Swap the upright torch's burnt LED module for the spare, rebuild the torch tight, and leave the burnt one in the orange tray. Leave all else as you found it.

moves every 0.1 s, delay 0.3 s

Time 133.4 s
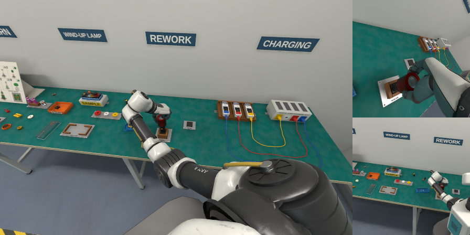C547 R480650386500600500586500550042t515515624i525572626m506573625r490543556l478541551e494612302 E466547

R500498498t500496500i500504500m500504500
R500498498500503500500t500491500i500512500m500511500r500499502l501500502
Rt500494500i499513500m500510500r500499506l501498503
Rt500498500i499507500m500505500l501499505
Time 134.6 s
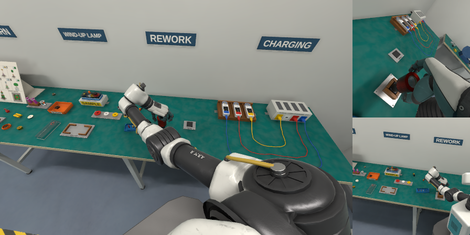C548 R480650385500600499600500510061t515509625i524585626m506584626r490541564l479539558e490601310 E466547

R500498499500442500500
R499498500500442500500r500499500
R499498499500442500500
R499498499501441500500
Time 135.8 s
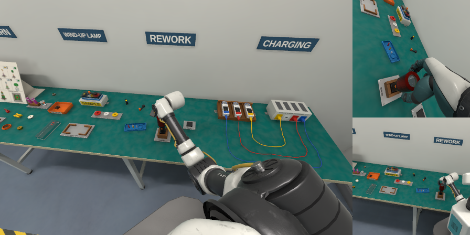C547 R479650386501600500430501572060t515509625i524585626m507584626r490540566l479539560e525624299 E466547

R500498498499450500500
R500497498499460500500t500504500m500495500
R499497498499474501500t500504500i500495500m500494500
R500497498500486500500t500504500m500494500
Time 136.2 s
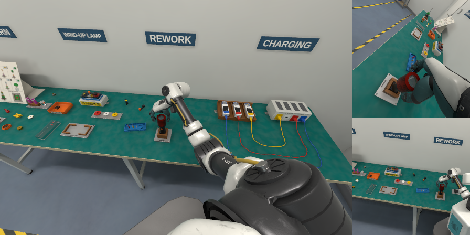C548 R479650385501600501400501503058t515510625i524584626m507583626r490540566l479539560e528615313 E466547

Rt500499500i500494500m500494500
R501498498500500500500i500494500m500499500
R500498498500506500500i500493500
R500498499500512500500t500508499i500496499m500496499
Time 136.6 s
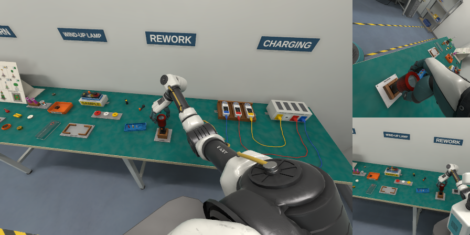C548 R479650385500600500406500465049t515514625i524579626m507577626r490540566l479539560e522606321 E466547

R500499499500522500500t501523496i499491497m499489496r500501498l500501498
R500498500500532500500t503535492i498485496m499484495r500500497l501500497
R500498499500542500500t504537490i498483496m499483494r500500497l501501497
R500498499501549500500t504537490i498481496m500481494r500500497l501501497
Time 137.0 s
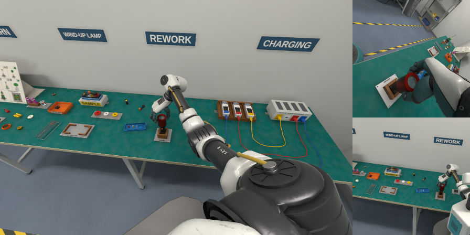C548 R479650385500600500406500467047t515512625i524573626m507575626r490540566l479539560e523607320 E466547

R500498498501553500500i497481495r500500497
R499498498500553500500r500500497l500500498
R499498499500554500500i497481495r500500497l500500498
R499499500500554500500
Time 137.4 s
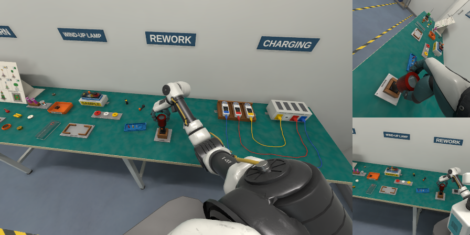C548 R479650385500600500401500511043t515516624i524574625m506573625r490540563l479540557e530617310 E466547

R500499499500554500500t505537489r500501497l500501498
R500498499500553499500
R500498498500554499500
R500498499500553499500r499501499l500501499
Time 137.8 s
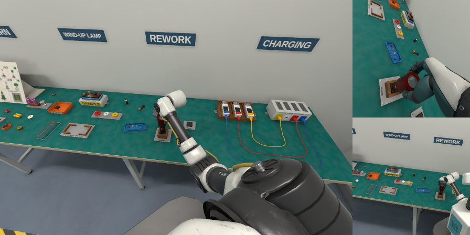C548 R479650385500600500439500579043t515515624i524573625m506573625r490540559l479540553e524625297 E466547

R500498499500548499500
R500498499500542499500
R500498498500534499500r500502499
R500498498500527499500
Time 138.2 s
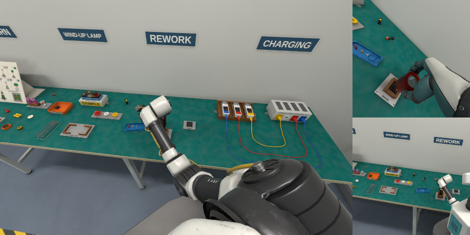C547 R479650386499600500497500600042t516515624i524573625m506573625r490541557l478541552e509625291 E466547

R500498498500521500500
R500498498500516500500
R500498498500510500500
Rt510537489m498480492
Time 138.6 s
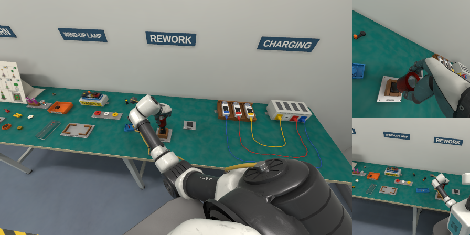C548 R480650386500600500547500588042t513516624i525573625m507573626r490543556l478542551e501620293 E466547

hold
hold
R500498498500510500500
R500498498500519500500t510537489
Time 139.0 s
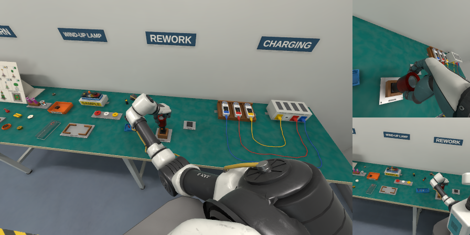C548 R480650385500600500563500578042t511516624i525573625m507574626r490543556l478542551e499618295 E466547

R500498498500524500500
R501498498500523499500
R501498497500516499500t517537489i496481495
hold
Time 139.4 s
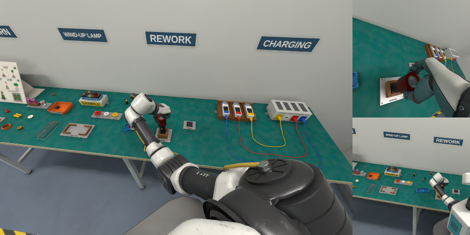C548 R479650386500600500570500571042t511516624i525573625m506574626r490543556l478542551e497617297 E466547

Rt520537489
hold
Rt521537488i495480494m500481493
Rt511520497i497490498m500490497
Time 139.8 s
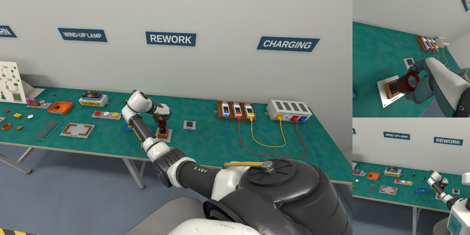C548 R480650385501600500583499556041t507516624i526572626m506573625r490543556l478542551e495613300 E466547

Rt499500500i500499500m499500500
Rt499498500i500502500m499502500
Rt500496500i500504500m500504500
Rt503492500i499510500m500510500r500499502l500499501
Rt506486500i499517500m501516500r500496504l501498505
Rt505491500i499513500m500512500r500499505l500499503
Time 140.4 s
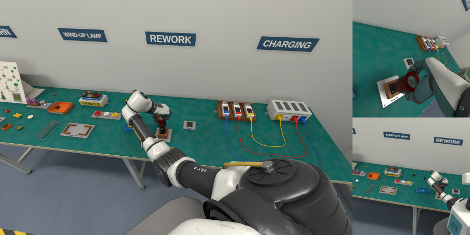C548 R480650385501600500583500555045t507514624i526574626m505574625r490543556l478542551e495613300 E466547

Rt504496500i499506499r500499503l501498503
R500498499t502501500r500501504l501498503
Rt502501500
R500495499r500501503
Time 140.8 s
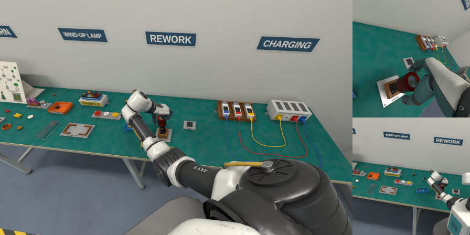C547 R480650385501600500584500555072t512502624i525590626m506589626r490541560l478540555e495613300 E466547

R500490499r500500502l500500501
R501486499501499501500l500500501
R503486499503497503500r500499501
R508488498507492505500r500499501l500501501
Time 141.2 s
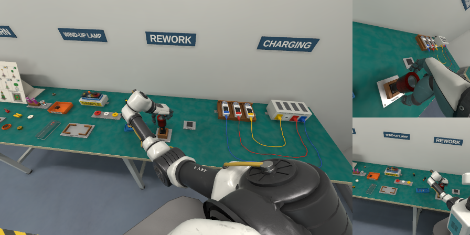C547 R480650385501600500584500554072t514503624i524591625m506590625r490541563l479538558e495613300 E466547

R513488498512488509500
R518489497515484512500
R520489497516482515500
R521490495515481516500
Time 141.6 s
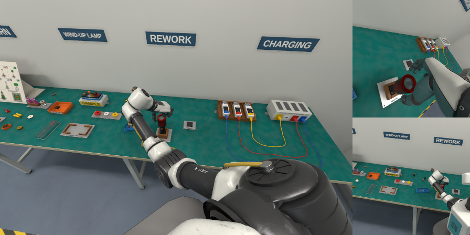C548 R481646386497600504581500558072t515503624i524591625m506590625r490541565l479538559e497615299 E466547

R520490494515481517500
R520490493514481518500
R519490491513481520500
R518489489511482520500
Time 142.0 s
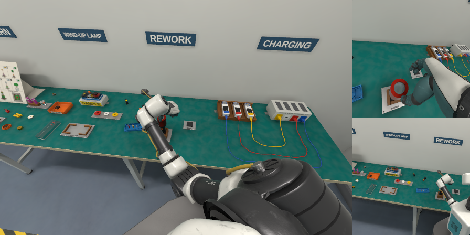C547 R487642386476595520566500575072t515503624i524591625m506590625r490540566l478539559e511627288 E466547

R517490487509482520500
R514491489507485517500
R510493492504489512500
R505495495502494507500
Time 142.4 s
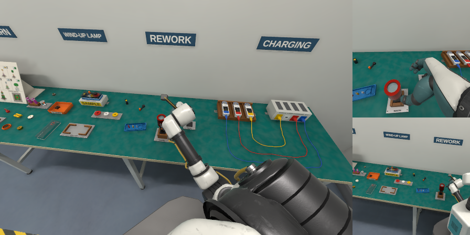C547 R494638383448581527545500589072t515503624i524591625m506590625r490540566l478539559e539632281 E466547

hold
hold
hold
hold
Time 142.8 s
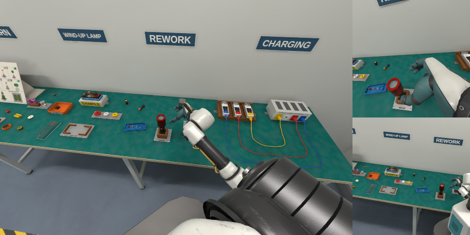C547 R497635380431569522530500595072t515503624i524591625m506590625r490540566l478539559e563626279 E466547

hold
hold
R499499500
R499499501
hold
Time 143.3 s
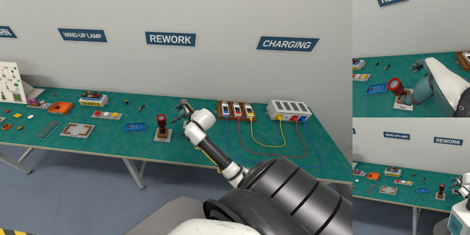C547 R497635379430568522530500595072t515503624i524591625m506590625r490540566l478539559e565626279 E466547

hold
hold
hold
hold
hold
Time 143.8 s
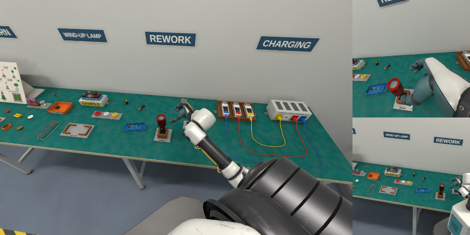C547 R497635380430568522530500595072t515503624i524591625m506590625r490540566l478539559e564626279 E466547

hold
hold
hold
hold
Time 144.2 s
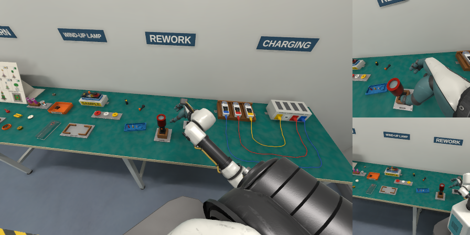C547 R497635380430568522530500595072t515503624i524591625m506590625r490540566l478539559e564626279 E466547

hold
hold
hold
hold
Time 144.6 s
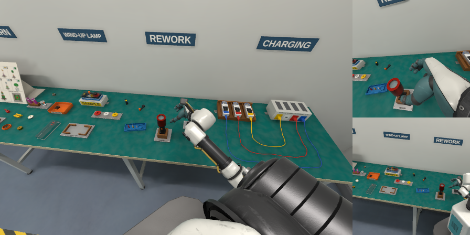C547 R497635380430568522530500595072t515503624i524591625m506590625r490540566l478539559e564626279 E466547

done
